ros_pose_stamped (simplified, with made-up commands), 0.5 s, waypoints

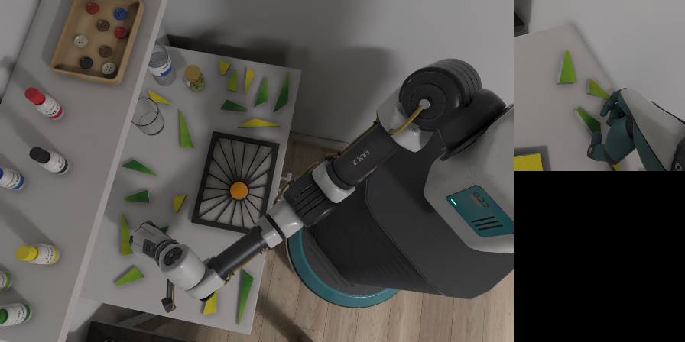R 563 -363 22, -22 -26 -94, 68 -73 4, 17, tips 17 24 106, 17 69 107, 6 44 75, -10 41 66, -21 39 60. Base. Camera 402 -142 1038, -14 -20 -97, -80 60 -1
pose: {position: {x: 0.5625, y: -0.3628, z: 0.0216}, orientation: {x: 0.918, y: 0.356, z: -0.152, w: 0.083}}
gripper: {position: 0.0170}
thumb: {thumb_x: 0.0166, thumb_y: 0.0241, thumb_z: 0.1062}
index: {index_x: 0.0171, index_y: 0.0686, index_z: 0.1074}
middle: {middle_x: 0.0062, middle_y: 0.0437, middle_z: 0.0745}
ring: {ring_x: -0.0097, ring_y: 0.0407, ring_z: 0.0660}
little: {little_x: -0.0212, little_y: 0.0388, little_z: 0.0599}
base: {forward: 0.0000, left: 0.0000, turn_left: 0.000}

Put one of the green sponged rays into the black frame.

pose: {position: {x: 0.5663, y: -0.3637, z: 0.0152}, orientation: {x: 0.918, y: 0.355, z: -0.154, w: 0.085}}
thumb: {thumb_x: 0.0167, thumb_y: 0.0243, thumb_z: 0.1058}
index: {index_x: 0.0170, index_y: 0.0689, index_z: 0.1074}
middle: {middle_x: 0.0062, middle_y: 0.0438, middle_z: 0.0740}
ring: {ring_x: -0.0098, ring_y: 0.0410, ring_z: 0.0661}
little: {little_x: -0.0210, little_y: 0.0387, little_z: 0.0600}
base: {forward: 0.0001, left: 0.0000, turn_left: 0.000}
